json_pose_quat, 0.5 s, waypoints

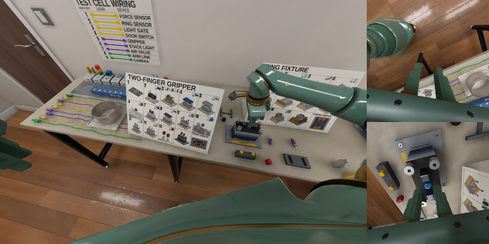R 371 -389 127, -10 -22 -97, 90 -43 0, 24. L 304 295 296, 0 0 -100, 91 40 0, 25. Base. Camera 126 -19 553, 59 -15 -80, -25 -97 0
{"right": {"position": [0.371, -0.389, 0.127], "rotation": [0.066, 0.839, 0.530, -0.104], "gripper": 0.024}, "left": {"position": [0.304, 0.295, 0.296], "rotation": [0.001, -0.546, -0.838, 0.000], "gripper": 0.025}, "base": [0.000, 0.000, 0.000]}

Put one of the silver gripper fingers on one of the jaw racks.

{"right": {"position": [0.372, -0.388, 0.126], "rotation": [0.067, 0.839, 0.530, -0.104]}}
